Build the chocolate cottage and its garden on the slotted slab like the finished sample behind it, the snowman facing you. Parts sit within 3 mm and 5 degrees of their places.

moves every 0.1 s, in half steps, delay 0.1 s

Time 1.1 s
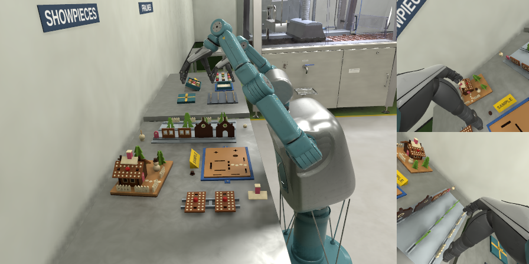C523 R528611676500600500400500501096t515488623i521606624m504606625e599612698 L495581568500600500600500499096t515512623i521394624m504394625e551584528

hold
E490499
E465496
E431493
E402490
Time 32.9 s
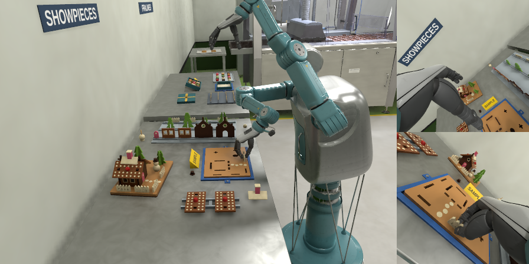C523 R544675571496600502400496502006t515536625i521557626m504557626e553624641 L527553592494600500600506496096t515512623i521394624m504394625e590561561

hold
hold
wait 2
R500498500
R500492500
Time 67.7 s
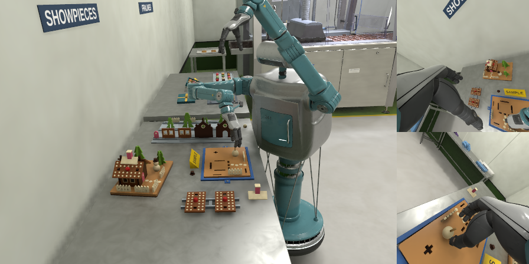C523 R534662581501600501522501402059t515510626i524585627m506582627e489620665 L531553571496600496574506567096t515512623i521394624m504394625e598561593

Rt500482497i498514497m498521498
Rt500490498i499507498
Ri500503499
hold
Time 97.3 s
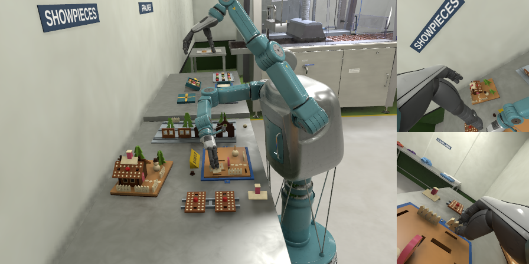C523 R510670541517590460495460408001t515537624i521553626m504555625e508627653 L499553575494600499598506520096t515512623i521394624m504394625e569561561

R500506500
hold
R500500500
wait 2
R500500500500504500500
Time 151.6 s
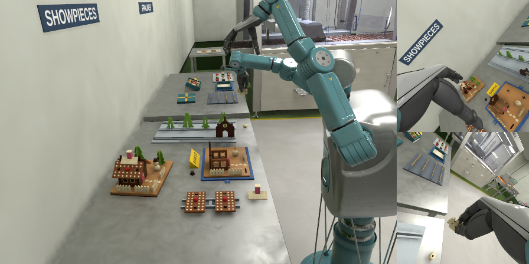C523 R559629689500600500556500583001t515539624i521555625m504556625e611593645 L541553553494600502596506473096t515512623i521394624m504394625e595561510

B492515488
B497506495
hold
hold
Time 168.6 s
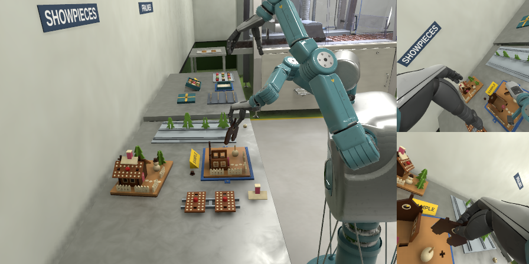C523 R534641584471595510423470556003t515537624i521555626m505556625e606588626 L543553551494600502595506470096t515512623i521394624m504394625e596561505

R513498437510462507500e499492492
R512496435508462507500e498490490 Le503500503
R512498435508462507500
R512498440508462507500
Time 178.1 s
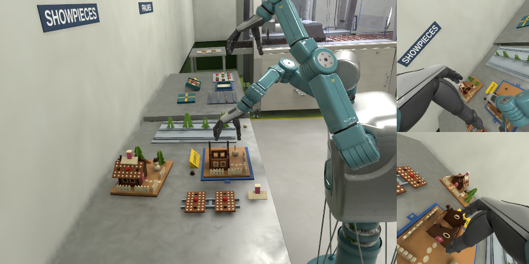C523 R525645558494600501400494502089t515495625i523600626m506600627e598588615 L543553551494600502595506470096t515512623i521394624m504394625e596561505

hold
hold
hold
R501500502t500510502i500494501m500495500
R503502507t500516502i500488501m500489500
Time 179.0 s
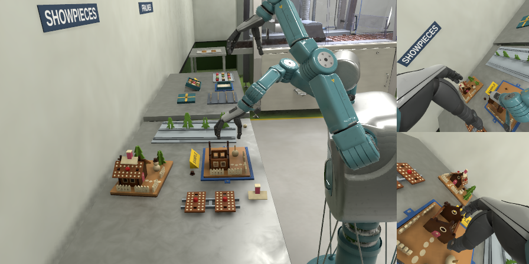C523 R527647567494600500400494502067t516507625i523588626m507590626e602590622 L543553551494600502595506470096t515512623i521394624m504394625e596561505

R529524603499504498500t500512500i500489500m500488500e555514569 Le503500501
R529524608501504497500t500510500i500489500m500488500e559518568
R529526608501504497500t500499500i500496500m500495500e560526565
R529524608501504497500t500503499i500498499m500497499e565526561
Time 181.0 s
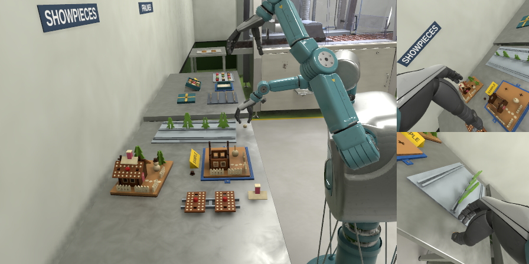C523 R558672673500600500401500515034t515522625i524571625m507571626e651614655 L543553551494600502595506470096t515512623i521394624m504394625e597561505

R504510518
R502506505
hold
R500502500
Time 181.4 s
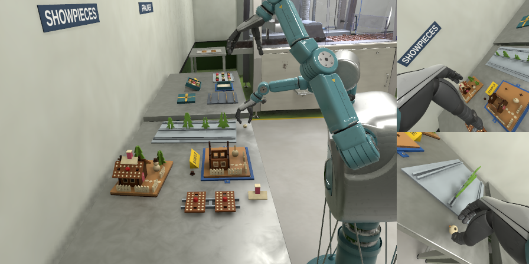C523 R559674677500600500401500515034t515522625i524571625m507571626e651615655 L543553551494600502595506470096t515512623i521394624m504394625e597561505

hold
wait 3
R500504500499502498500
R500512500
R502520499
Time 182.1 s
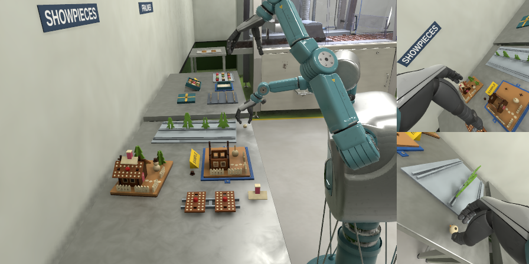C523 R559675677500600500401500516034t515522625i524571625m507571626e651615655 L543553551494600502595506470096t515512623i521394624m504394625e597561505

R502526499
R502526499
R500518500
R500508500
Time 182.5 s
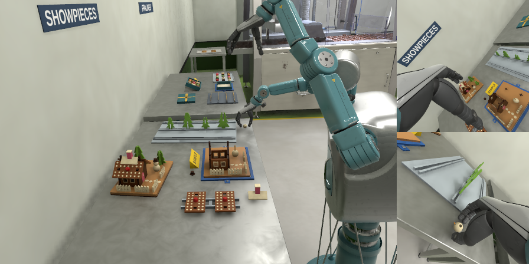C523 R559680677500600500401500516034t515522625i524571625m507571626e650616655 L543553551494600502595506470096t515512623i521394624m504394625e597561505

hold
hold
Rt500504500i500497500m500497500
Rt500506500i500492500m500491500
Ri500490500m500495500
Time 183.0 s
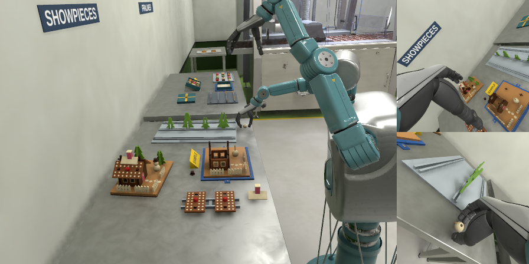C523 R559680677500600500401500516033t515523625i524571625m507571625e650617655 L543553551494600502595506470096t515512623i521394624m504394625e597561505

Rt500505500i500495500m500494500
Rt500505500i500496500m500495500
Rt500502500i500499500
Rt500502499i500497499m500499499
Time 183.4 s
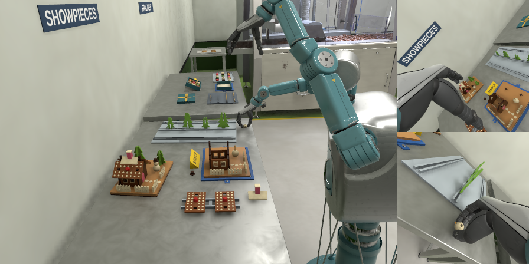C523 R559680677500600500401500516019t515529625i524563626m507563626e650617655 L543553551494600502595506470096t515512623i521394624m504394625e597561505

Rt500507498i499495498m500499498
Rt501510497i499494498m500498498
hold
R498496501t502510497m500496499
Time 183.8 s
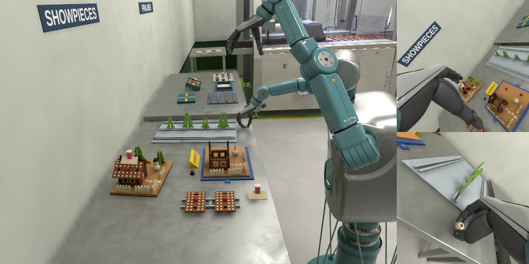C523 R559680677500600500401500516016t515530624i524562625m507562624e650617655 L543553551494600502595506470096t515512623i521394624m504394625e597561505

R498490501i499494499
R500482500
R502480499t501509498i499493498
R500480500
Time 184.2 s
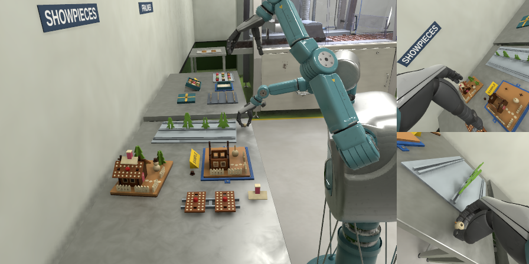C523 R559678677500600500401500516015t515531624i524562626m507561625e651616655 L543553551494600502595506470096t515512623i521394624m504394625e597561505

R500486500
R500492500
hold
hold
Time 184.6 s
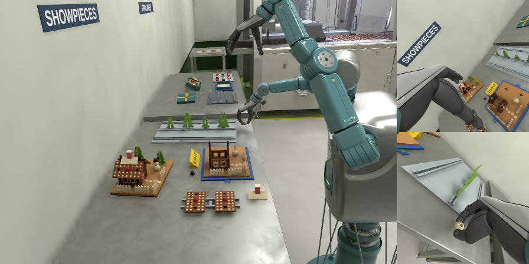C523 R559675677500600500401500516015t515530624i524561625m507561625e651616655 L543553551494600502595506470096t515512623i521394624m504394625e597561505

hold
R499500498
R498498496500498500500
R496496486500492500500
R493492475500486500500
R490490458500478500500
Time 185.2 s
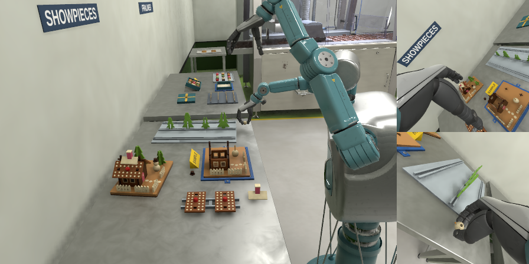C523 R558675676500600500401500514015t515530624i524561625m507561625e651615655 L543553551494600502595506470096t515512623i521394624m504394625e597561505

R487488447499470498500e490490498
R485488437499464498500t502510497m499498499e483490497
R482488431497462499500e481492497 Le497500499
R483490429497460499500
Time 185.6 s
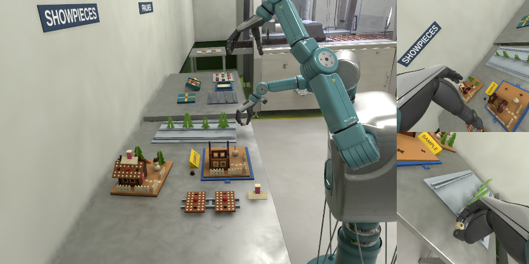C523 R556672665501600500400501494016t515530624i524561625m507561625e649614655 L543553551494600502595506469096t515512623i521394624m504394625e597561505

R481488428499460498500
R481488428500460500500
R483488429499462498500
R483490429499462498500
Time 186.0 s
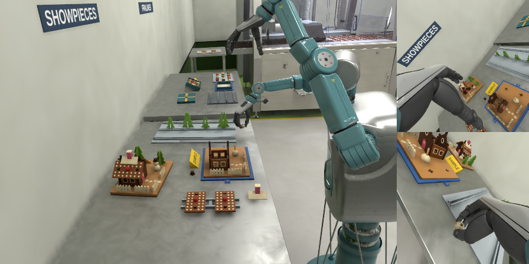C523 R551670648502600500407502463015t515530624i524562625m506561625e642613654 L543553551494600502595506470096t515512623i521394624m504394625e596561505

R481488429497460499500e460490489
R481490429497460499500
R481488429499460498500
R483490429499460498500
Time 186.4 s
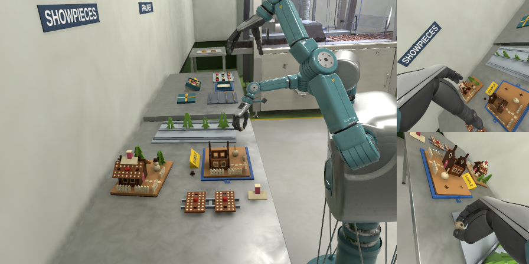C523 R548667634503600500421502438015t515530624i524562625m506561625e633612651 L543553551494600502595506470096t515512623i521394624m504394625e596561505

R481488429497462499500
R481490429497462499500
R481490429500462500500e446492474
R482488427500460500500
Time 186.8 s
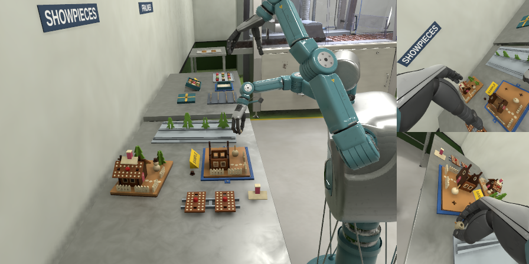C523 R544665619504600500442502419015t515530624i524562625m506561625e622612647 L543553551494600502595506470096t515512623i521394624m504394625e596561505

R482488427499460498500
R483490429499460498500
R481490429499462498500
R481488429499462498500e444496453
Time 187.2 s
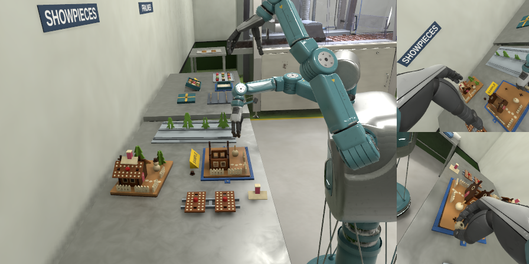C523 R540663606504600501464502407015t515530624i524562625m506561625e613611642 L543553551494600502595506470096t515512623i521394624m504394625e596561505

R483488429499462498500e443494447 Le500500500
R482490431500462500500e447498445
R484492435498464501500t501509498i499492498m500499500e449504444
R486498445500470500500e456504447
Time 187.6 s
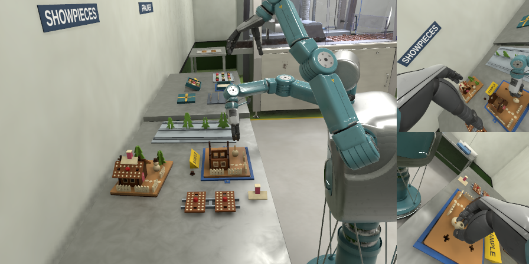C523 R537661591505600502491502400015t515530624i524562625m506561625e601611631 L543553551494600502595506470096t515512623i521394624m504394625e596561505

R489502457499478498500e467504456 Le503500501
R495506474500486500500
R497508488500492500500
R498506496
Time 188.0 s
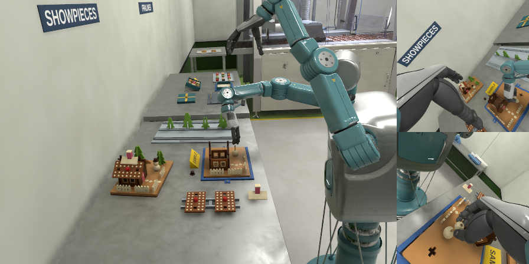C523 R534661582505600502508501400016t515530624i524561626m506561625e594612622 L543553551494600502595506470096t515512623i521394624m504394625e597561505

hold
hold
hold
R499502503498504501500
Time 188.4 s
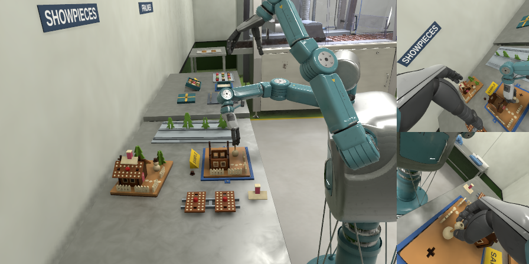C523 R534662581505600502510502401016t515530624i524561626m506561625e594612622 L543553551494600502595506470096t515512623i521394624m504394625e597561505

R502504504496508502500
R502506504496506502500
R501508502
R500510500
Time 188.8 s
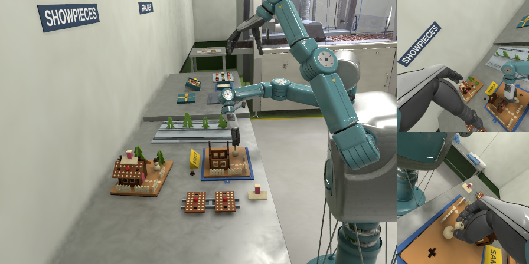C523 R534663582504600500506500400016t515530624i524561626m506561625e595613624 L543553551494600502595506470096t515512623i521394624m504394625e596561505

R500510500
R500508500
R500506500
hold
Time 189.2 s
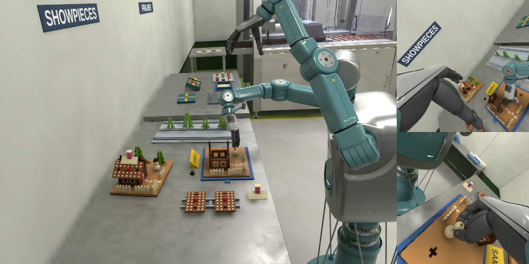C523 R534664582504600500506500400016t515530624i524561626m506561625e595614624 L543553551494600502595506470096t515512623i521394624m504394625e596561505

hold
R500500500
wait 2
R500504500500504500500
R500508500500506500500
R500512500501506502500t503510497i498492497
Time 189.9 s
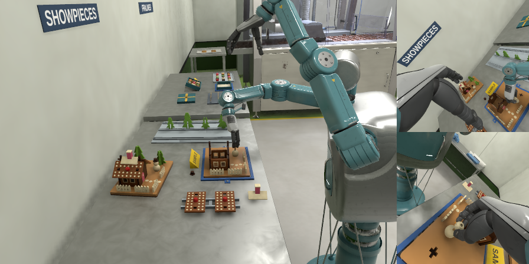C523 R534665582504600500505500400016t515530624i524561626m506561625e595614624 L543553551494600502595506470096t515512623i521394624m504394625e596561505

R500514500501504502500
R500514500500504500500
R500512500
R500510500
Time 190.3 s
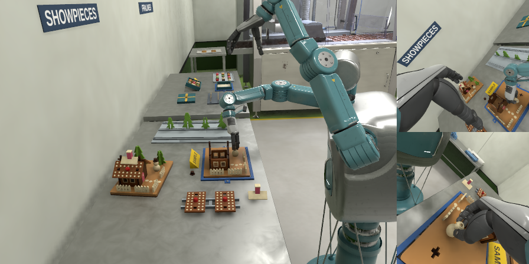C523 R534668582504600500502500400015t516530624i524561625m506561625e596615625 L543553551494600502595506470096t515512623i521394624m504394625e596561505

R500510500
R500508500
Rt501507499i499494498
R500502500t500502500i500498500m500499500
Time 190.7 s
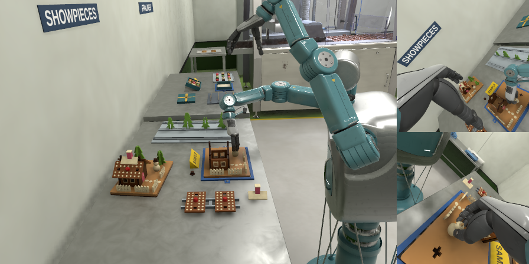C523 R534670582504600500502500400015t516530624i524561625m506561625e596617625 L543553551494600502595506470096t515512623i521394624m504394625e596561505

Rt500499500i500501500m500501500
Rm500502500
Rt500498500i500502500m500503500
Rt500498500i500502500m500503500
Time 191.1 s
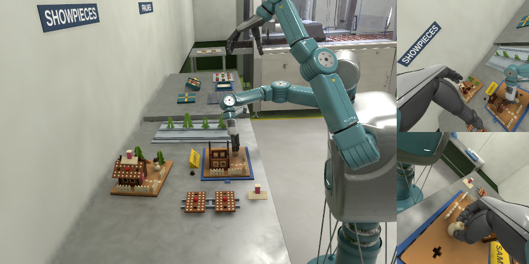C523 R534670582504600500502500400019t515529624i524563626m506562625e596617625 L543553551494600502595506470096t515512623i521394624m504394625e596561505

Rt500494500i500507500m500507500
Ri500507500m500507500
hold
hold
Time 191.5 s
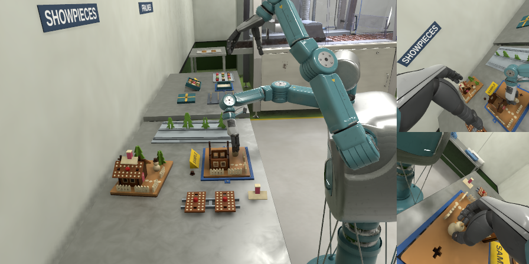C523 R534670582504600500502500400032t515523624i524570626m506570625e596617625 L543553551494600502595506470096t515512623i521394624m504394625e596561505

hold
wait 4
R500500500501498502500
R502498499500498504500
R502498499500498504500
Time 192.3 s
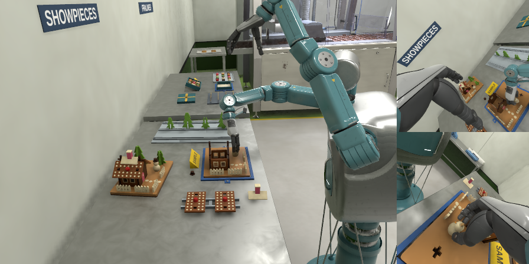C523 R534670582503600500502500400033t515523624i524571626m506571625e596617625 L543553551494600502595506470096t515512623i521394624m504394625e596561505

R500498500500498504500
R500500500
hold
hold
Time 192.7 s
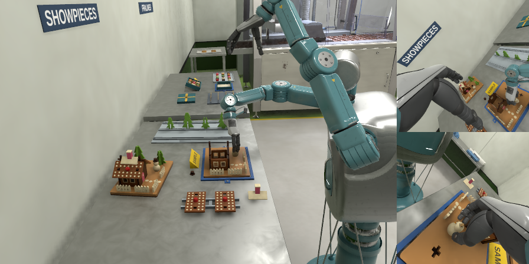C523 R534670582500600500503500400033t515523624i524571626m506571625e597616627 L543553551494600502595506470096t515512623i521394624m504394625e596561505

Rt500503500i500496500m500497500
Rt500508500i500494500m500492500
Rt500510500i500494500m500490500
Rt500504500i500493500m500495500
Rt500503500m500496500
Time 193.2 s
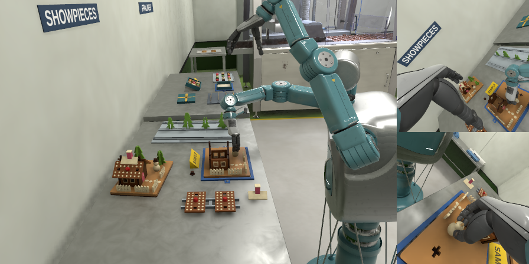C523 R534670582500600500503500400018t515530624i524565626m506563625e597617627 L543553551494600502595506470096t515512623i521394624m504394625e596561505

Rt500501499i500498499m500499499
Rt501506499i499498499m500497499
Rt501507498
Rt501508498i499497499
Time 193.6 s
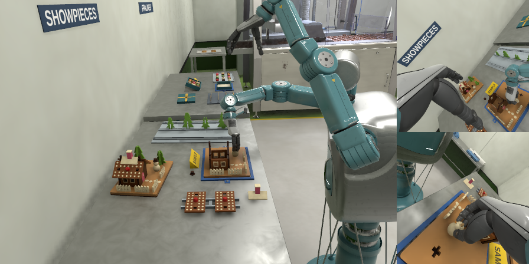C523 R534670582500600500503500400017t515530624i524563626m506562625e597617627 L543553551494600502595506470096t515512623i521394624m504394625e596561505

Ri499496499m500497499
hold
hold
R500500500500494500500
